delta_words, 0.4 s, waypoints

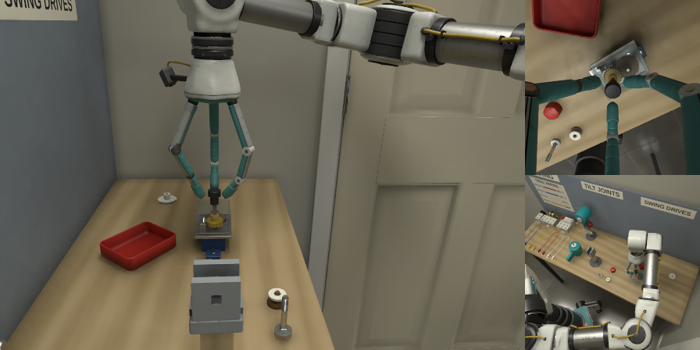R -70 251 590, 0 100 0, 82 0 57, 32, tips 0 -23 199, 19 11 200, -19 11 200. Base. Camera 361, 1 36 93, 100 -3 0

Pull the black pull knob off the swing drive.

R right 1 down 6 close 1t500501500i499500500m501499500 B500500500
